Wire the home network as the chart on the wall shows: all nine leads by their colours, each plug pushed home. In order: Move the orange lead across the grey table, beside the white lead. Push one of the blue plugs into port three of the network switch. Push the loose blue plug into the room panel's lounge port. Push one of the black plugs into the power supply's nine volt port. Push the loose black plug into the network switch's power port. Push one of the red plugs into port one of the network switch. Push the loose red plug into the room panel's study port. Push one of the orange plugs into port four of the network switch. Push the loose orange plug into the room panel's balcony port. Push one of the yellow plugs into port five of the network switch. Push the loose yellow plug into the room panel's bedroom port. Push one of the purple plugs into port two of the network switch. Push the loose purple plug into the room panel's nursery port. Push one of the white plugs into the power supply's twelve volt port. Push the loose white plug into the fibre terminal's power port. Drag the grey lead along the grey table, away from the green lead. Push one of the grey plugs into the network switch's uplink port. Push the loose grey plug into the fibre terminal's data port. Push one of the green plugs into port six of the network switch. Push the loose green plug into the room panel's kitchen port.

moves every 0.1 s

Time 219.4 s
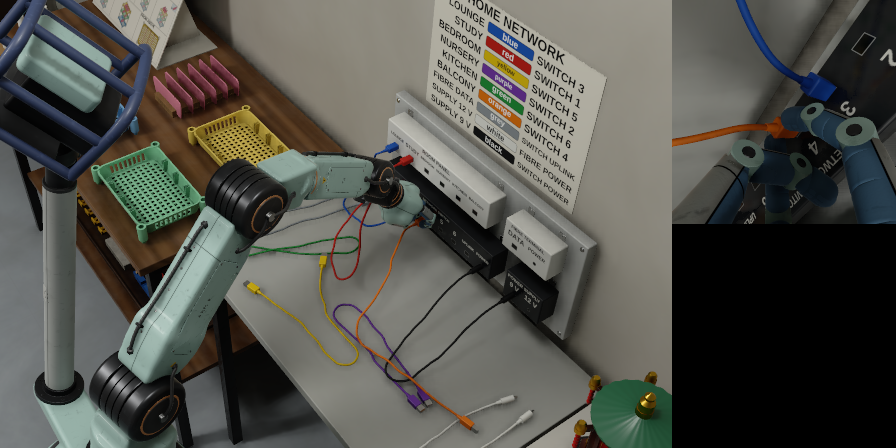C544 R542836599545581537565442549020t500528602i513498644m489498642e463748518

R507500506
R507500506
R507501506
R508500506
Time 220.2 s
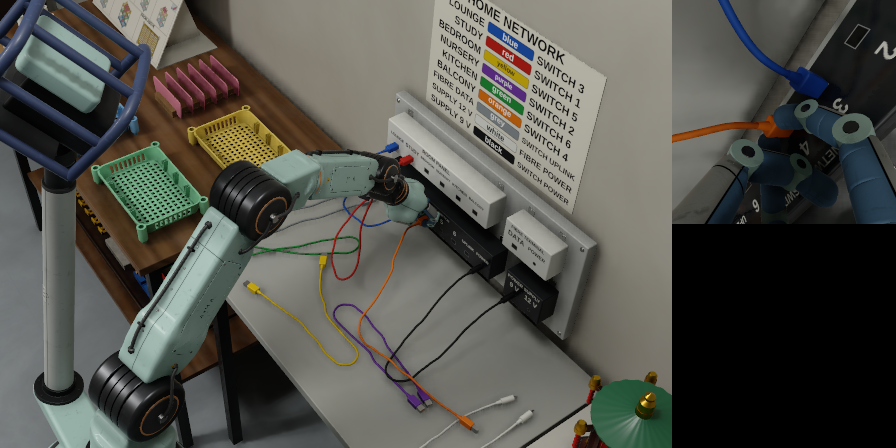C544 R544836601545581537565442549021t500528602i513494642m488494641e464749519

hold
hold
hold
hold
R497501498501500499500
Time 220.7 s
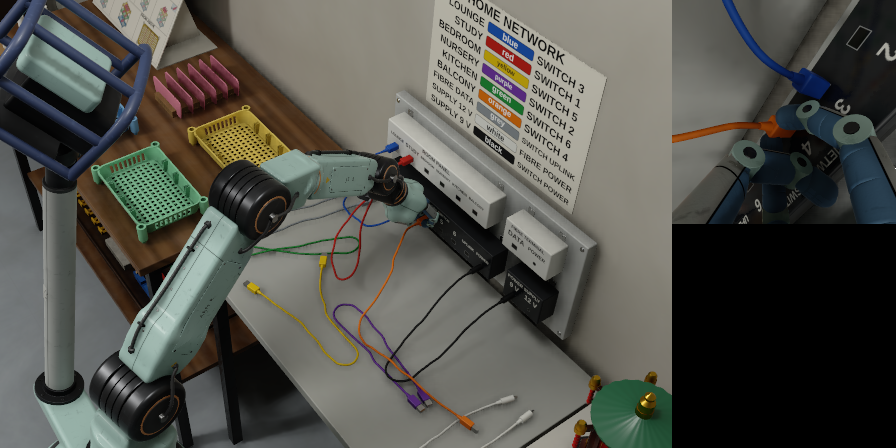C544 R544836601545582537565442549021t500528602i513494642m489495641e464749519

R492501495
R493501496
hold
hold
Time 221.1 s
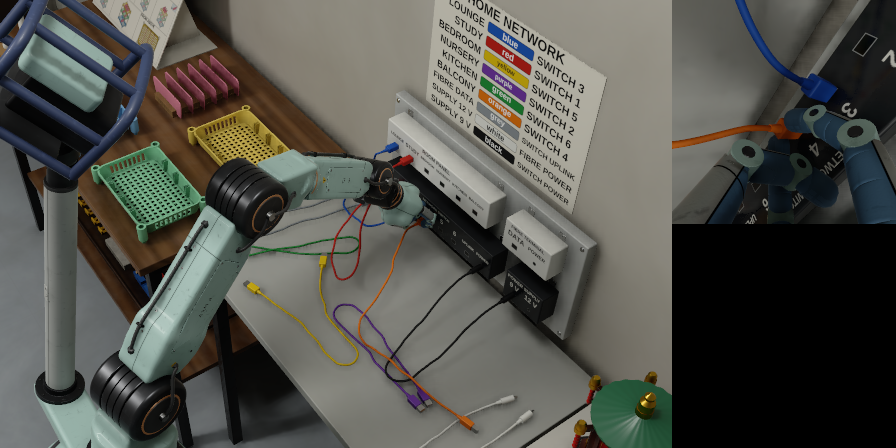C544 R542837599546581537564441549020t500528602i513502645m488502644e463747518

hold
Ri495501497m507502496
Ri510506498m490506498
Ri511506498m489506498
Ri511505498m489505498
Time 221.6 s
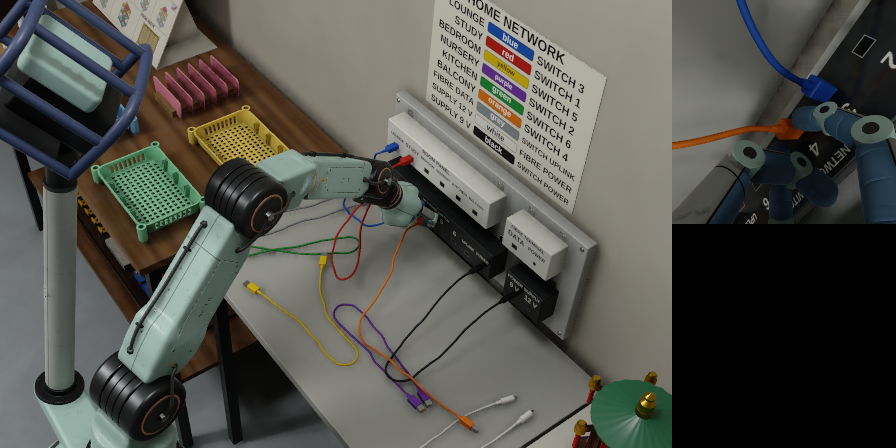C544 R541836599546581537564441549031t500528602i520506643m481507642e462747518

Ri506504501m492505501
Ri499503503m500503503
Ri496502503m504502504
Ri495501503
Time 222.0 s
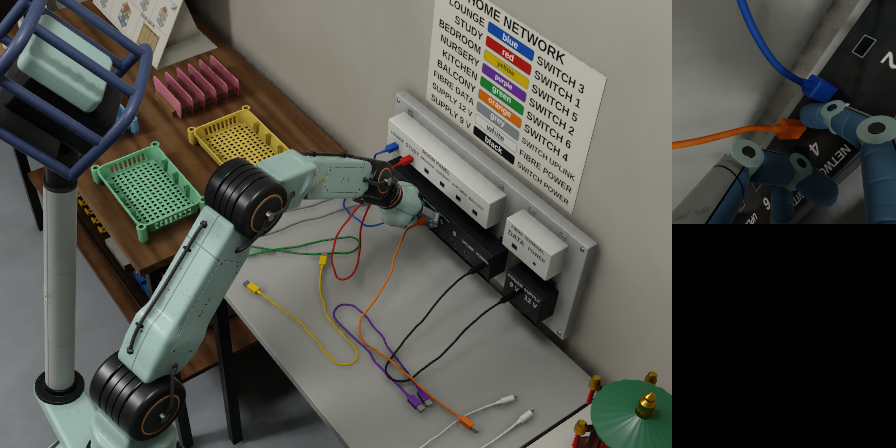C544 R541836599546581537564441549035t500528602i521510645m478511645e462747518

Rm504500502
hold
Ri498500500
Ri499500500
R500498499
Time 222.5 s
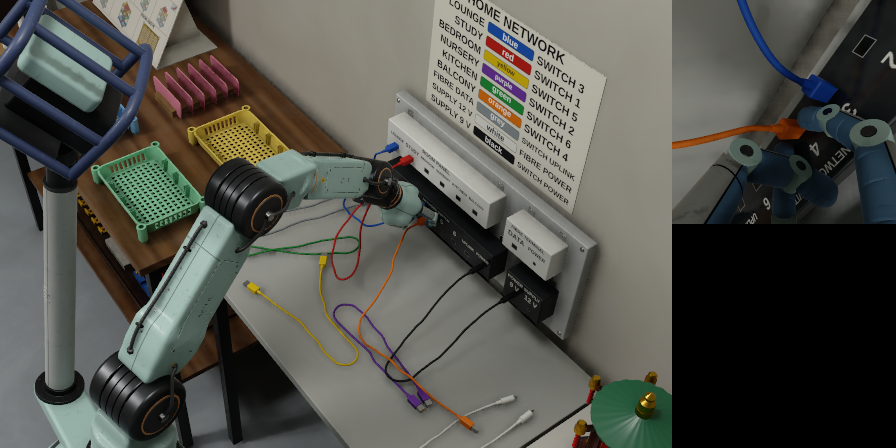C544 R541836599546581537564441549032t500528602i519510647m481511647e463747518

R497490496
R494481492
R493470487
R494462481500501501500
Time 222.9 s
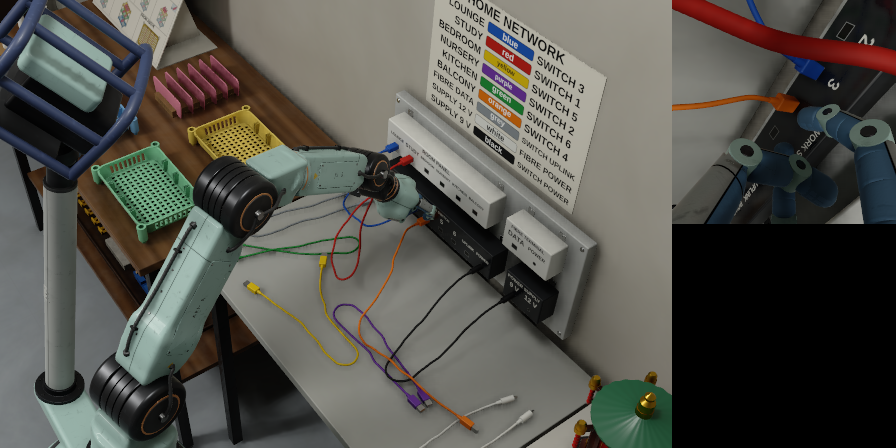C544 R539828596546581537564441549031t500528602i518510647m481511647e459742513

R495459471499505501500
R496461463499509501500
R499478455499514502500
R502497448498519503500
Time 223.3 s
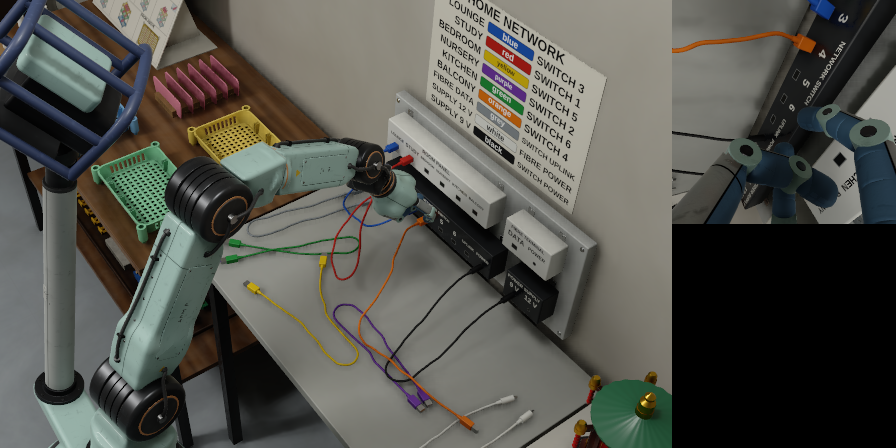C544 R538814577549582529573443538031t500528602i518510647m481511647e451733502

R505512447498522503500
R507520448498524503500
R510520447498526504500
R512516446498527504500
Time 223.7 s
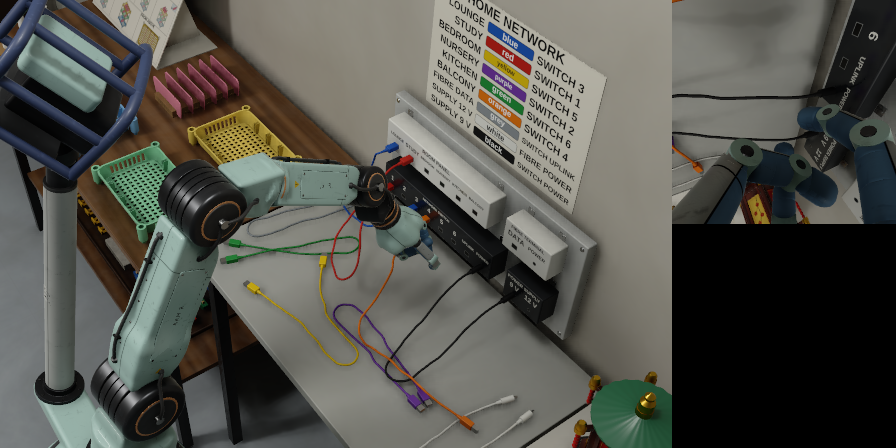C544 R541821553551585509585448510031t500528602i518510647m481511647e449731498

R513513445499528504500
R513511445499528504500
R514511446499528504500
R516513447500528504500
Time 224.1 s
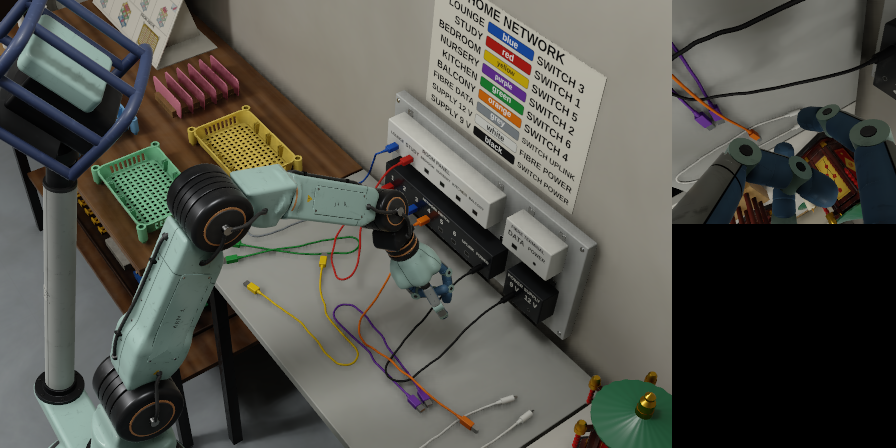C544 R546826531546588490585452478031t500528602i518510647m481511647e452732496

R517516447500527504500
R518518447501526504500
R517523449501524503500
R515528455501520502500
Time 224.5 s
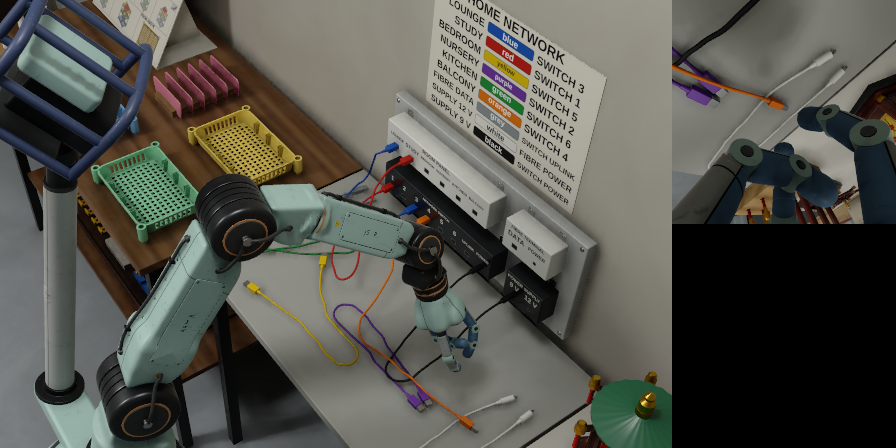C544 R554836505533591475571459443031t500528602i518510647m481511647e461736495

R511532465500514502500
R508532475500508501500
R504527486
R501520494
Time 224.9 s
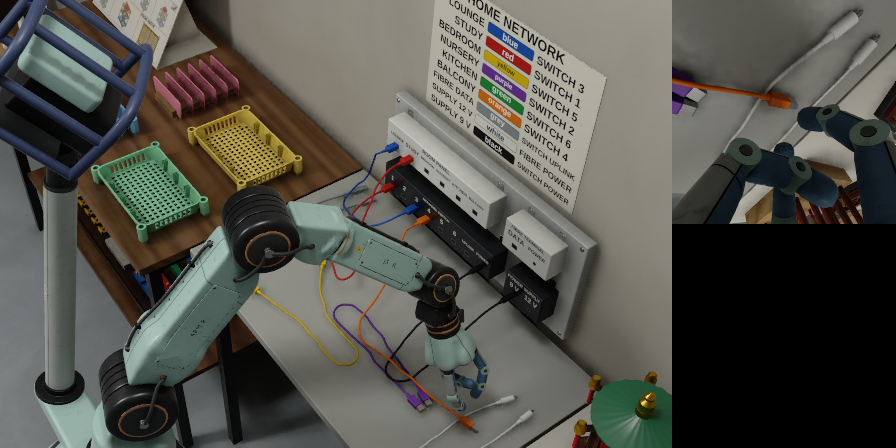C544 R557847496529592472565460435031t500528602i518510647m481511647e470741495

R500510498
hold
R500500500
hold
R500501500
R501508498499499499500
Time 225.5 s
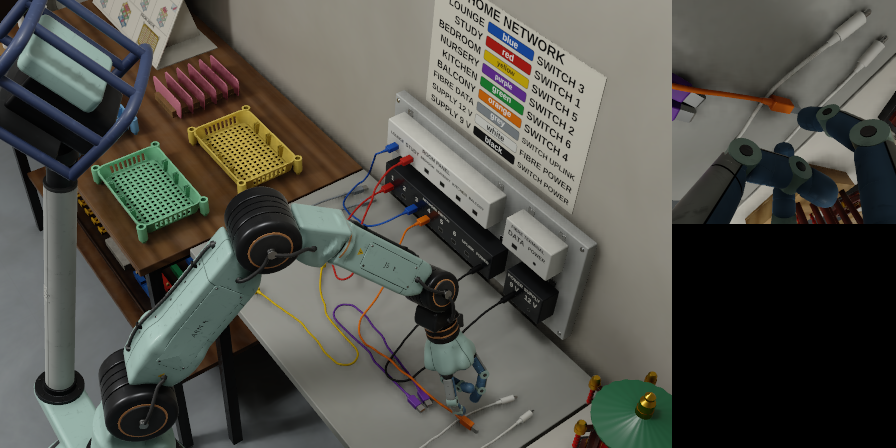C544 R557850496529592472565460436031t500528602i518510647m481511647e471742495

R501515497497498498500
R501521496497498497500
R500524496497498497500
R500521498498498498500
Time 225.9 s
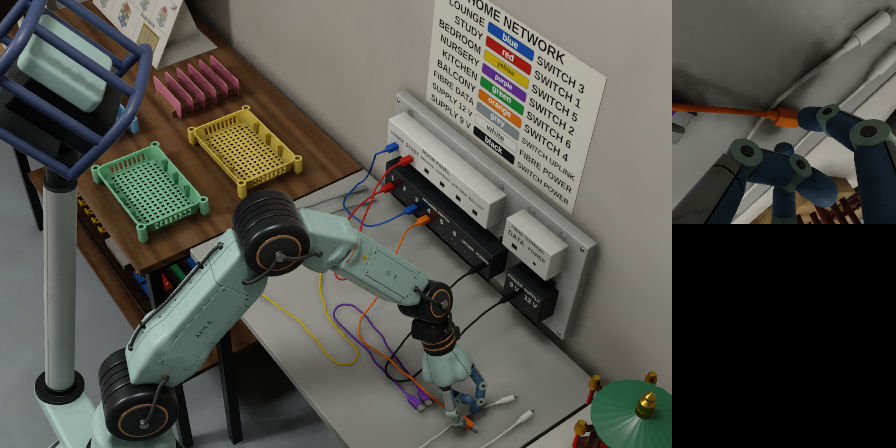C544 R557858494533589469565455439031t500528602i518510647m481511647e474745496

R500514500
R500507500
R500502500
hold
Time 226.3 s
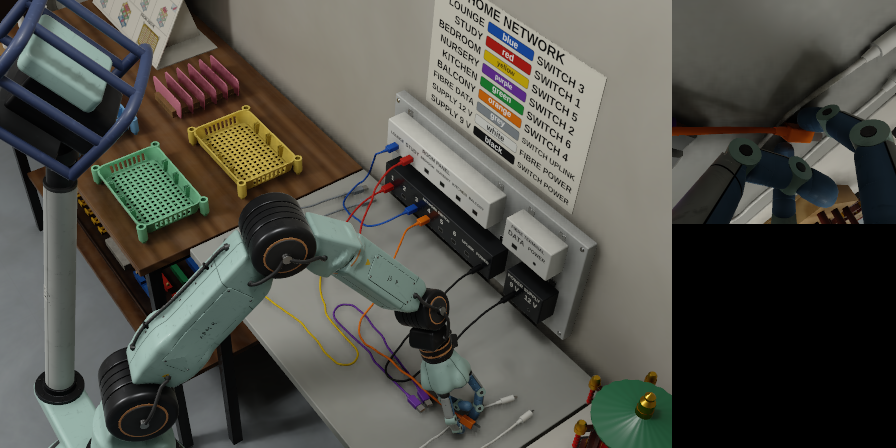C544 R557862494534589469566454440031t500528602i518510647m481511647e476747497

hold
R502499500498499503500
R503499501497498506500
hold
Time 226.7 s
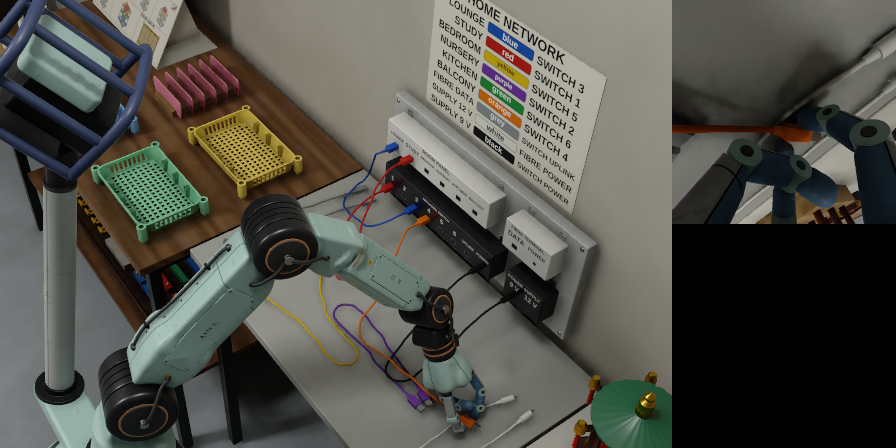C544 R558862494531589467568455442031t500528602i518510647m481511647e477748497

hold
hold
hold
Ri502501500m509495500
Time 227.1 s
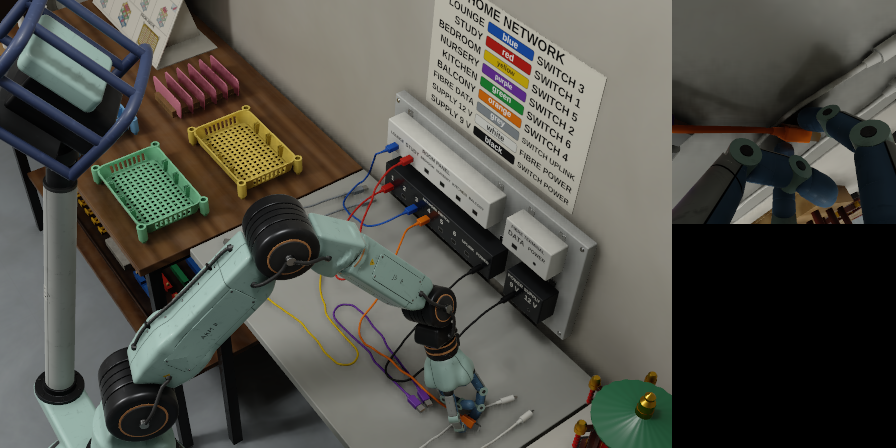C544 R558862494530590467569456443031t500528602i518511647m481511647e477748497

Ri497498500m519489491
R500500500i482490493m520489490
Ri483490493m518489488
Ri484491494m519490485
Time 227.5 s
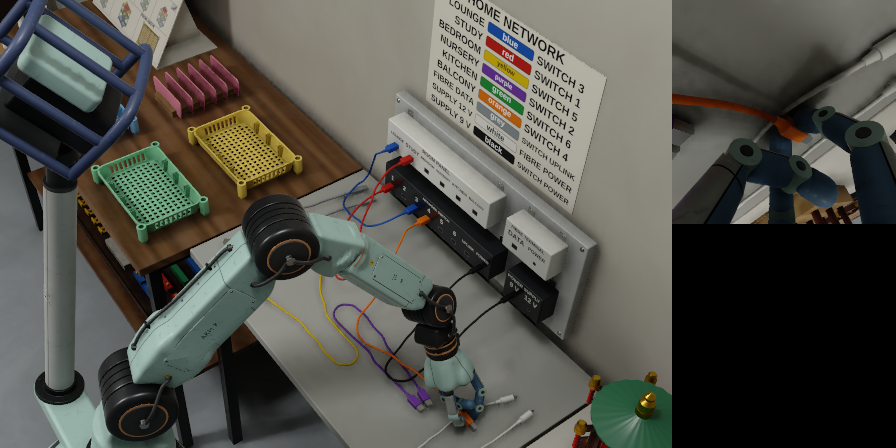C544 R558862494530590467569456443019t500528602i514508646m493499642e477748497

Rm522495483
Rm520499486
Ri489492495m511506495
Ri497493498m495508508
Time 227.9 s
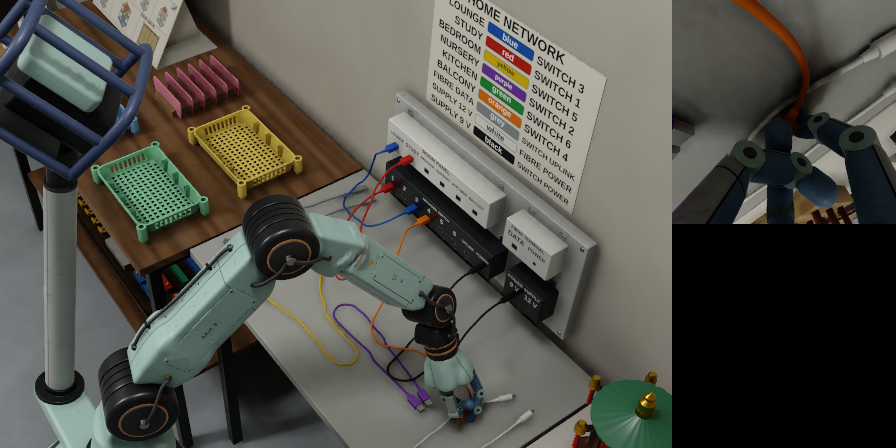C544 R558862494530590467569456443021t500528602i508509646m510490626e477748497

Ri506495500m489508511
hold
hold
hold
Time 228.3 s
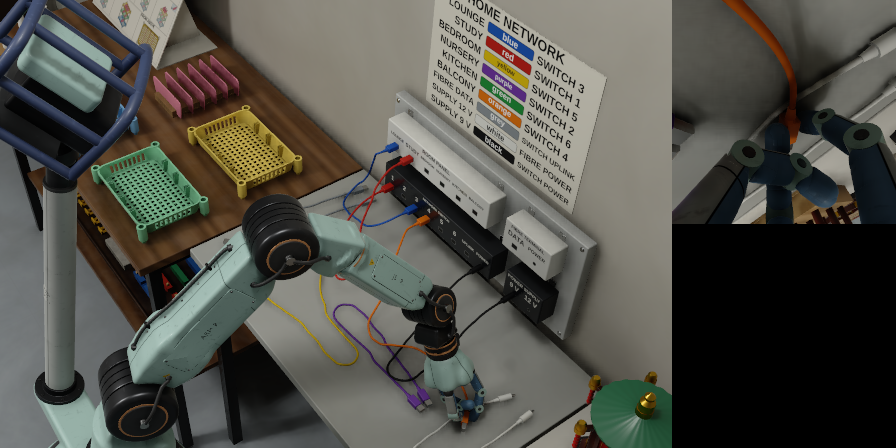C544 R558862494530590467569456443020t500528602i515510647m502493634e477748497

Rm498505503
Ri498494498m506501497
Rm512498491
R500501499i496495498m515496487
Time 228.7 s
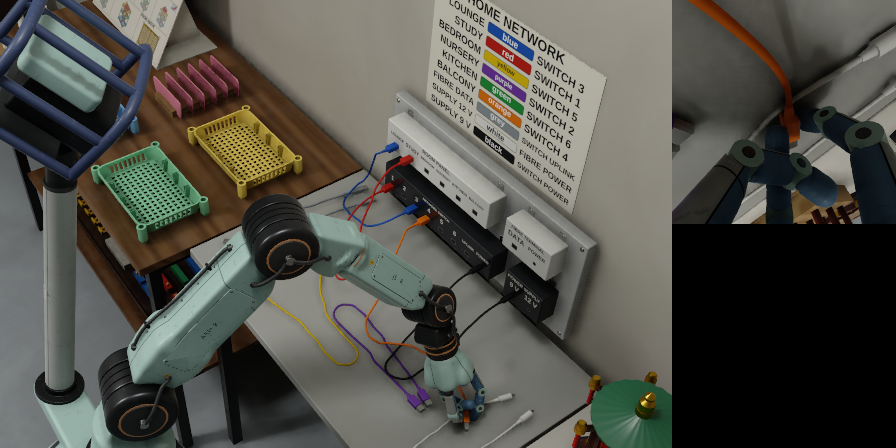C544 R558861494530589467569456443020t500528602i516510647m502493633e477748497

R499500496500500501500
R497500493m504500497
R497500493i497495498m501502501
R498500495i498496499
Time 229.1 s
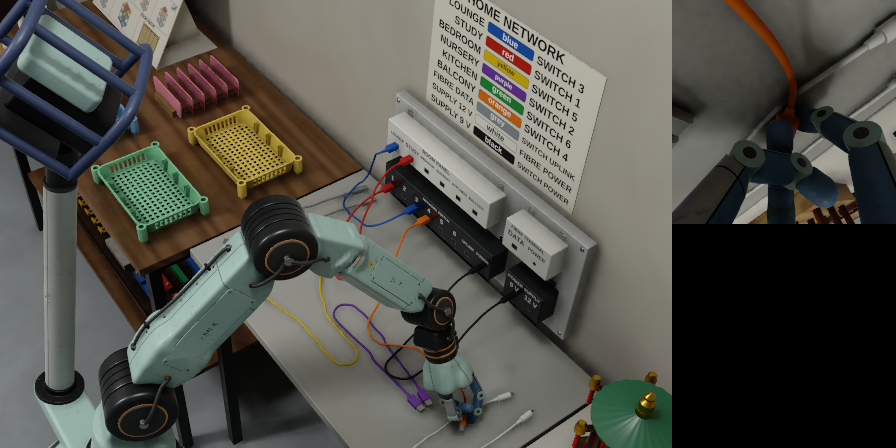C544 R557861492529590467569456443024t500528602i515508647m510491626e477747497

R500500498t500500501i499497499
Ri499497499
R500500500m500502501
Ri500497499
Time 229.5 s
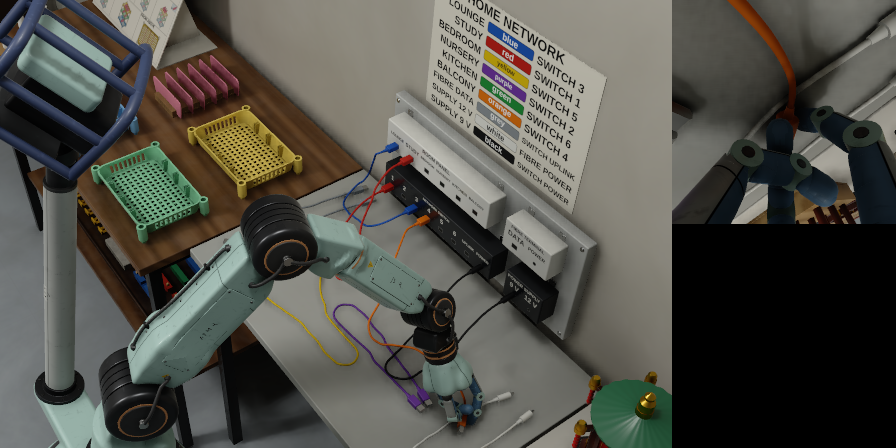C544 R557861491529590467569456443024t500528602i516508647m511491626e477747496

Ri500496499m499503502
Ri502501500m496502507
Ri503502500m483509515
Rt500500499i503503500m480511516
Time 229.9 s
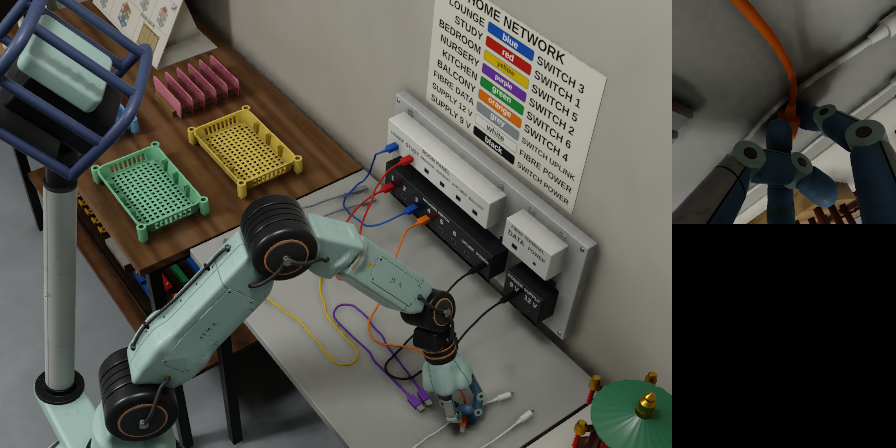C544 R557861491529590467569456443024t500528602i518510648m506492631e477747496

Rm479513515
Rt500500499i499499499m478515512
Rt500500501m482513507
Rm492507502
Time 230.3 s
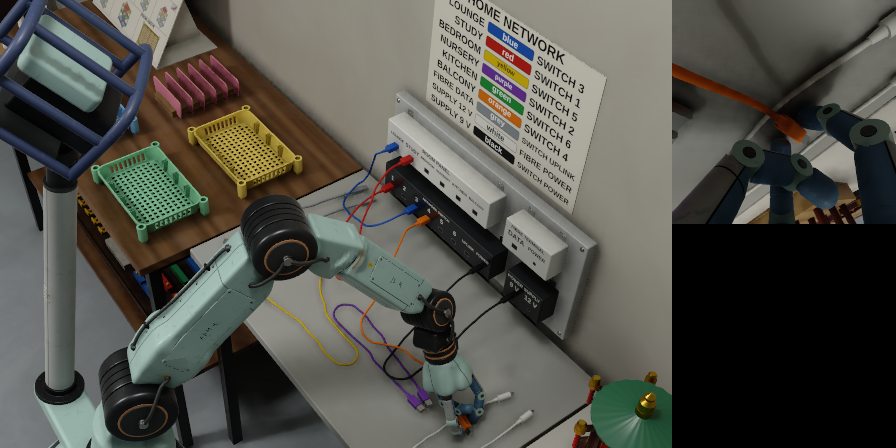C544 R557861491529590467569456443029t500528601i519510647m484506647e477747496

Ri499500500m500502499
Rm504499499
Rm503499499
hold
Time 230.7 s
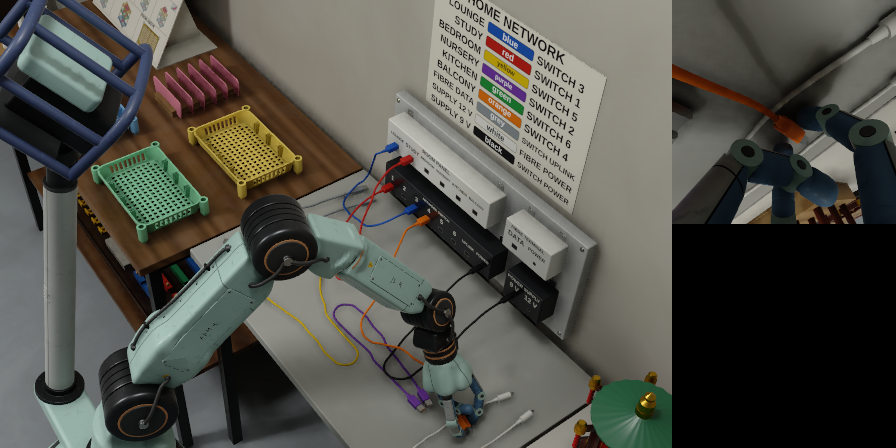C544 R557861491529590467569456443032t500529602i518510647m481510647e477747496

hold
R501501499498504500500
R501503499496509499500
R502504499494512499500
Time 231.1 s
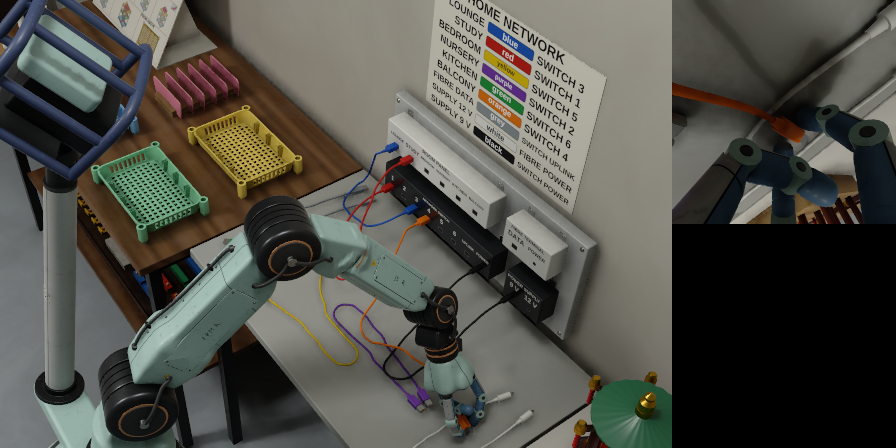C544 R557862491527588461564453439031t500528602i518510647m481510647e478749497

R502505499494513500500i500501500
R502506498493514501500i501501500
R501507497493514501500i503501501
R501507497494512501500i505500502
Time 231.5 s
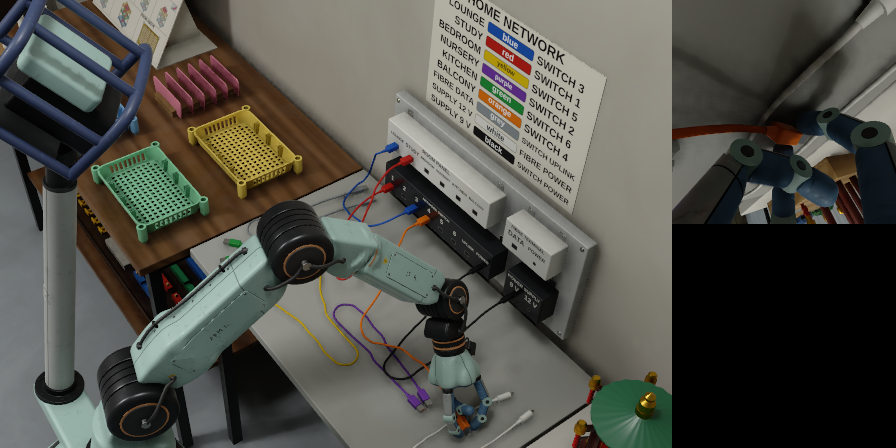C544 R558862490519584450552448432030t500529602i516511645m481510647e483755501

R501507497496510501500i508499504
Ri510497505
R500506498499502501500i511494505
Ri512490504
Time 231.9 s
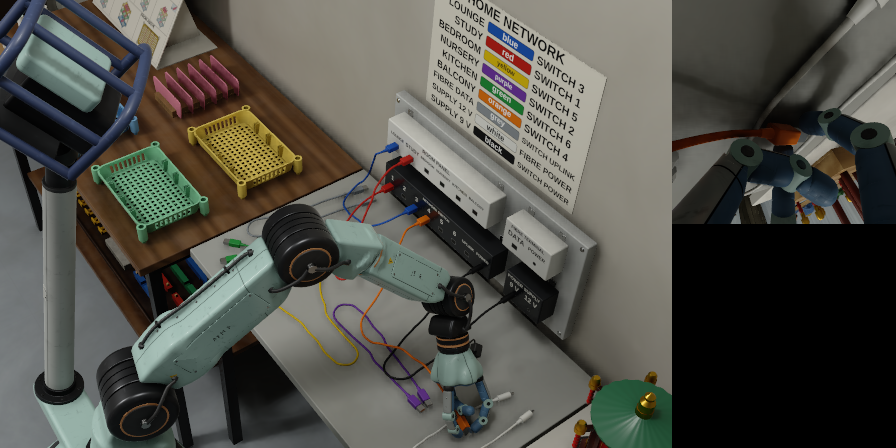C544 R558862490515582445546445430031t500528602i516513646m481510647e485758502

Ri515488504
Ri517486503
R499507499502504504500i518487503
R498506501504509505500i519487502
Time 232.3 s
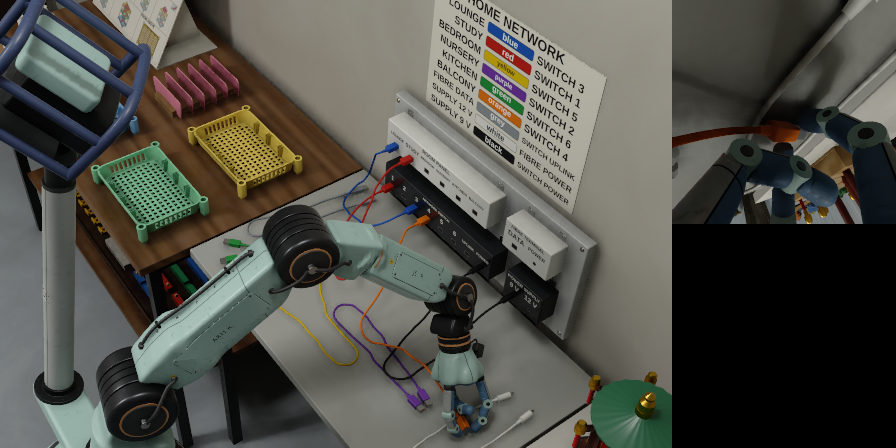C544 R557862490511583446543447427032t500529602i518512648m481510647e485758502

R498506502505510505500i519487501
R498506503505509504500i517487499
Ri514485498
Ri510484496
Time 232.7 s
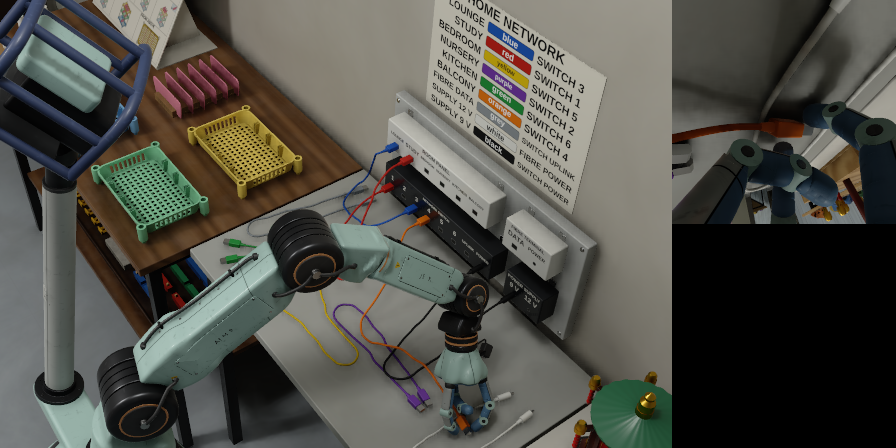C544 R557861491504586449536451421035t500528602i523512647m481510647e487760501

R500507501501500502500i505482496
Ri500481497
Ri496481498
Ri495482500
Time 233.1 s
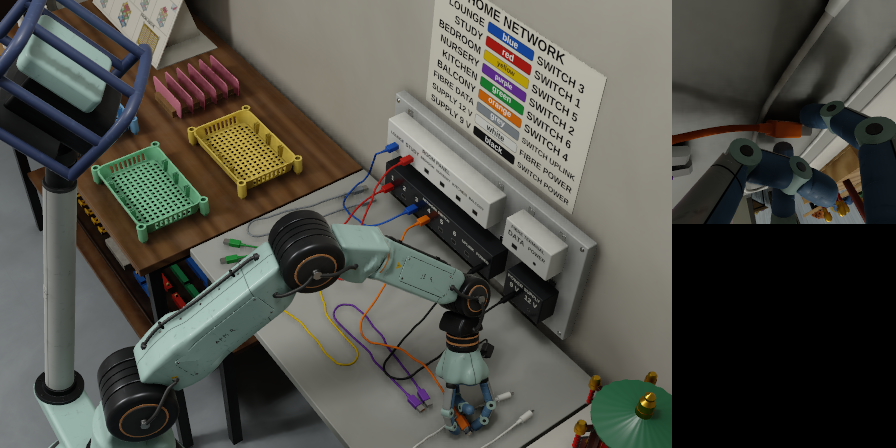C544 R557861491504586449536451420033t500529602i521510646m481510647e487760501

Ri495484500
R497507503500500503500i493485500
R497508506500501504500i492486498
R497508506500501505500i491486495
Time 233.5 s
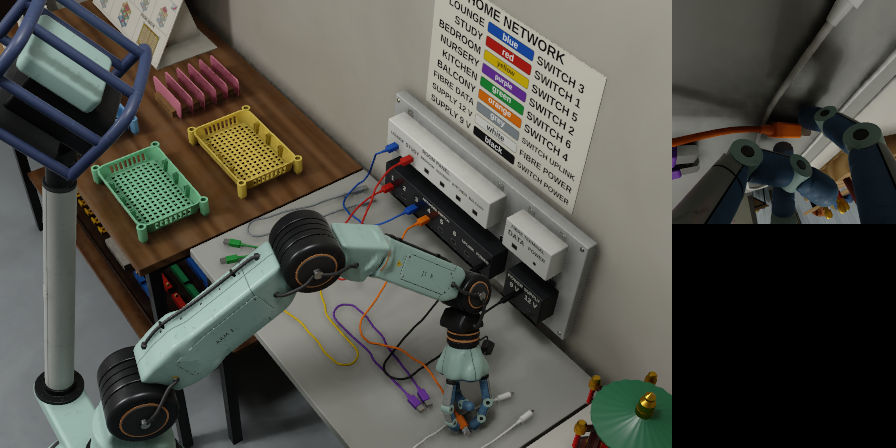C544 R557861493503586449536451420031t500528602i518511650m481510647e487761502

R497508505500501505500i494485493
Ri503487495
R498506502500500502500i512491496m501501500
R499505501i518493497
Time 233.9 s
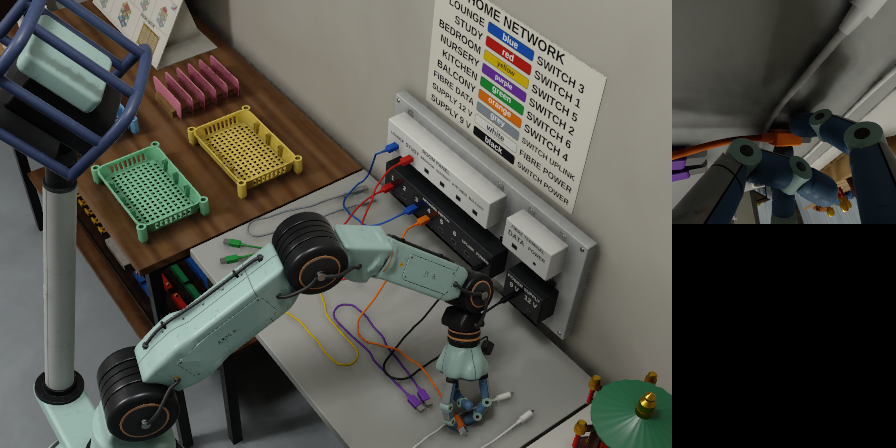C544 R556862494499585448536452420027t500528602i513506643m481511647e488762503

Ri521495499m503501499
Ri525501504m503500499
Ri520504507m503499499
Ri509505506m502497499
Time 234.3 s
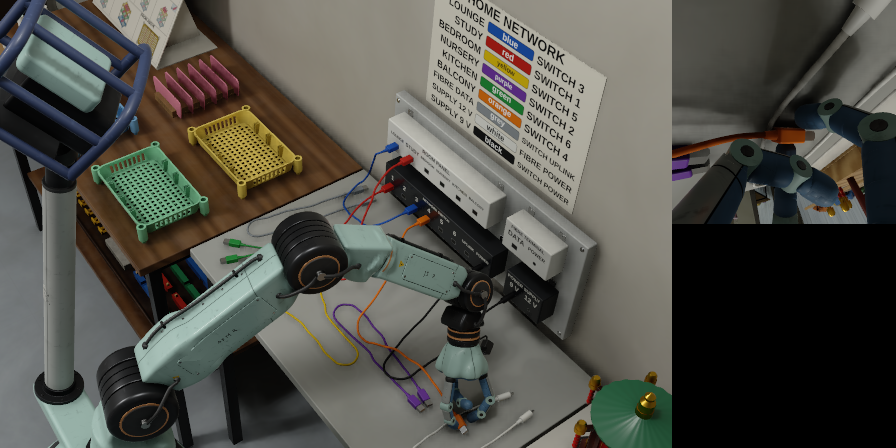C544 R556862494499585448537452420031t500529602i521506641m484511646e488762503

Ri498506505m500498500
R501504499i490506503m498499500
R500502498i483505501m497500501
R499500499i484503500m496501501
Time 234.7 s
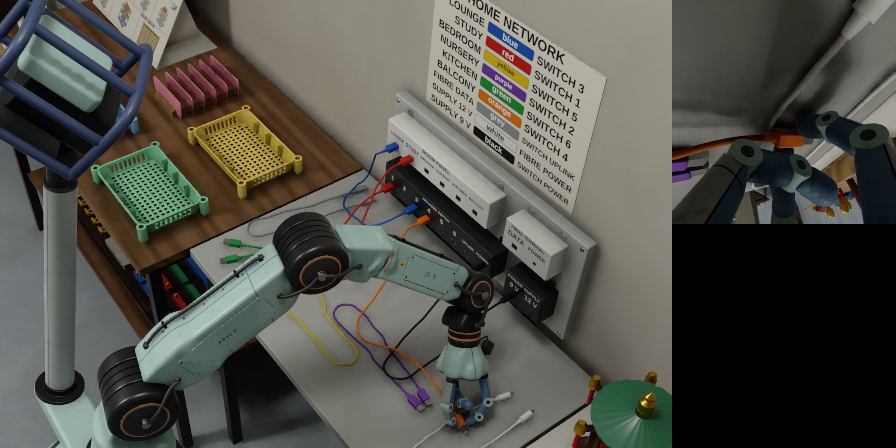C544 R557862494499586448537452420028t500528602i510513645m482510646e488763503

R500499500i491499502m498501501
R500499500i507496504m501501500
Ri521493504m504501499
Ri524491500m506500498
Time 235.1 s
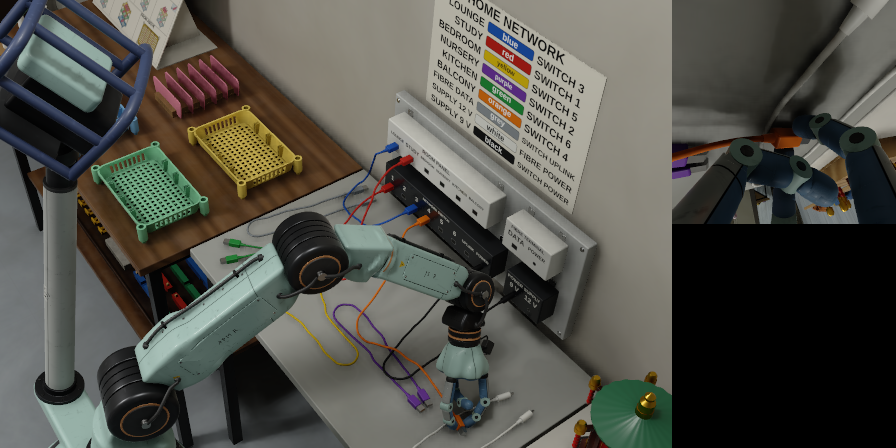C544 R556861494499586448537452420028t500529602i512510647m481511647e488762503

Ri521489497m502500499
Ri520490496m500499500
Ri518495498
Ri508501502m507495501
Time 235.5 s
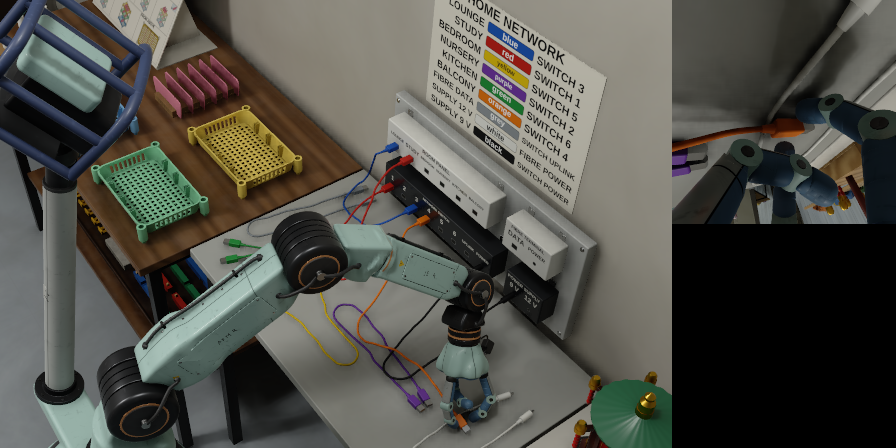C544 R556861494499585448537452420034t500528602i526504642m482510646e488762503

Ri494503504m519489491
Ri485500502m520488490
Rm516490489
Rm516491487
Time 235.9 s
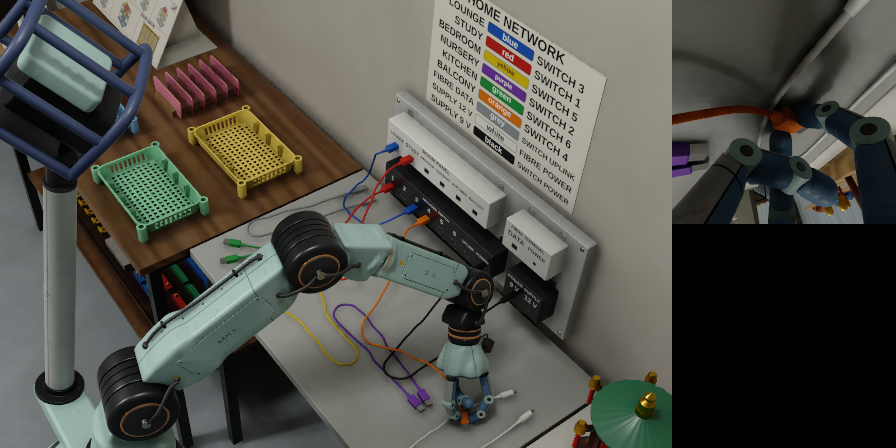C544 R557861494499586448537452420021t500529602i520508646m495499641e488762503

Rm521493483
Rm520495485
Ri492495497m513502492
Ri496493498m497507506
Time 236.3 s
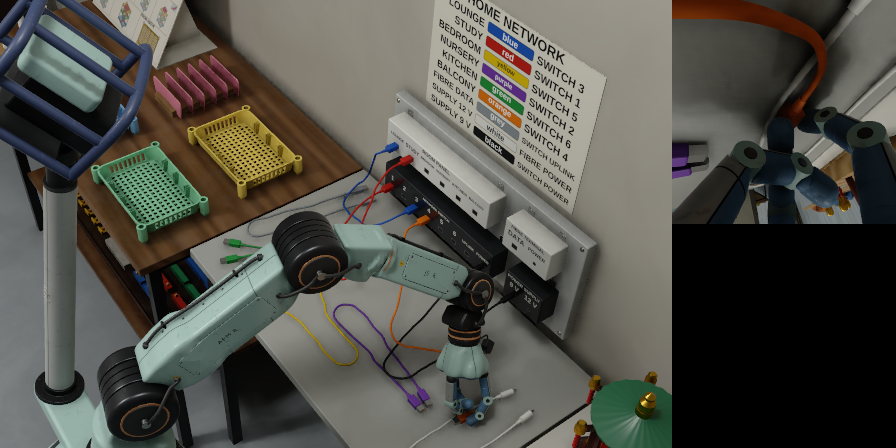C544 R557861494499586448537452420025t500529602i516510647m511491627e488762503

Ri501491499m495507507
Ri502495502
Ri503497503m494505507
Ri504498504m493504508
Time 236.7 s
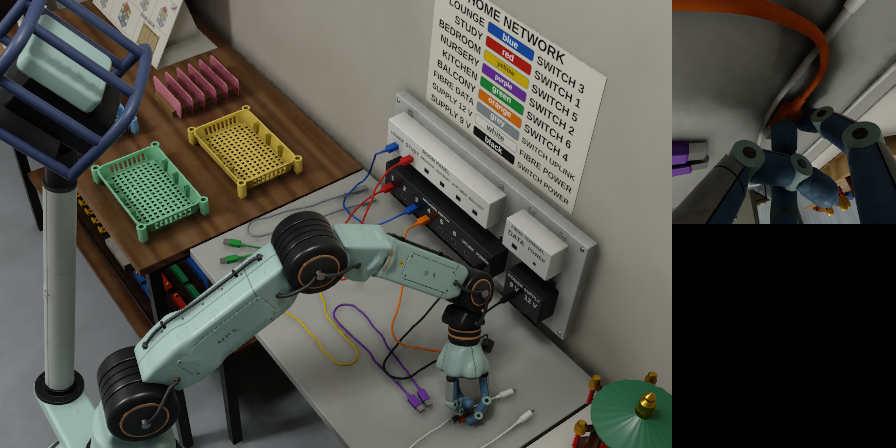C544 R557861494499586448537452420022t500529602i515508648m510495629e488762503

Ri507499503m492503507
Ri510499503m491503507
Ri512498502m490503507
Ri513498503m491503508
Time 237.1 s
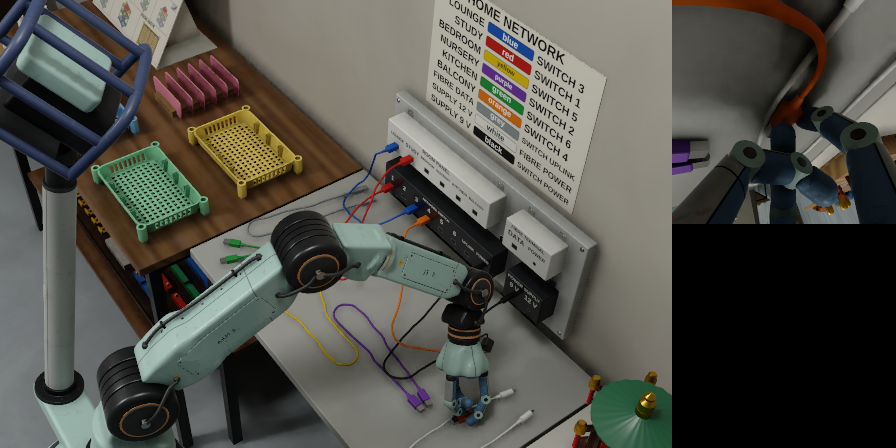C544 R556860494499586448537452420021t500528602i517509650m505496632e488762503

R499505497
R496504493499500500500t500500499i512497502m493503507
R494505491m493503506
Rt500499500i509500502m494503505
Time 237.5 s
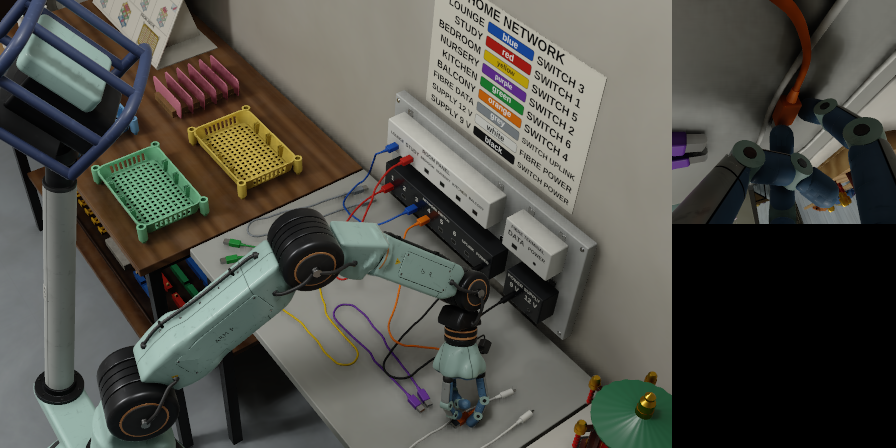C544 R555860493500585448536451421022t500528602i524508651m501497636e487760502

R498506496t500500501i506499502m497501503
R499506497500500501500m499500501
Ri503497500
Rm501500500
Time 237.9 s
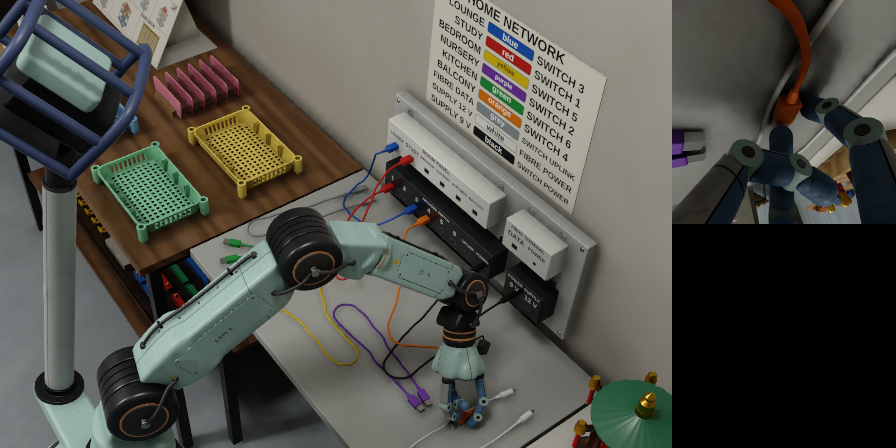C544 R555860492501585448536451421023t500529603i525509651m500497636e486759502

Ri502496500
Rm501501500
Ri495504496m494504505
Rt500500499i495506496m484510507
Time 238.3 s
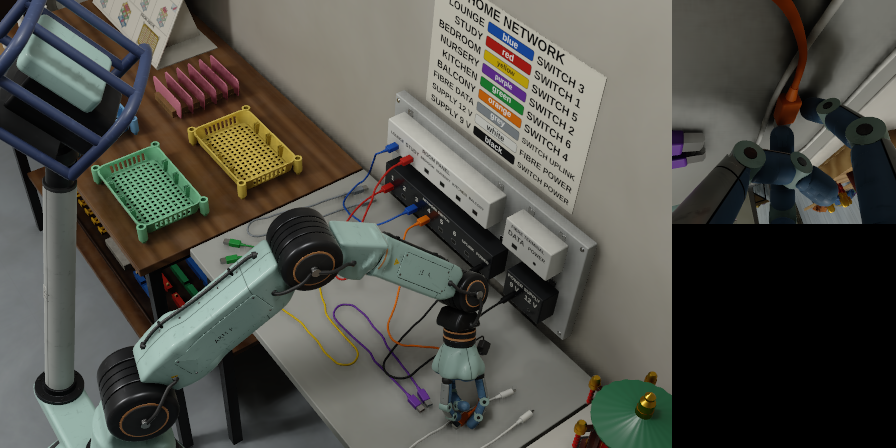C544 R555860492501585448536451421021t500528603i523510650m501498635e486759502

Rm482510508
Rm479510511
Rt500500501i500501500m482510507
Rt500500501m493505503
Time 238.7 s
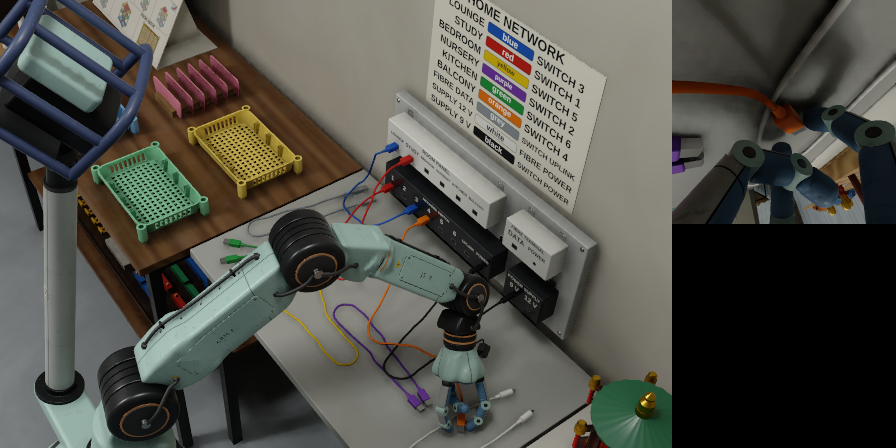C544 R555861492500585448537451421035t500529602i520514647m479510646e487760502

Rm500501500
hold
hold
Rm502500500
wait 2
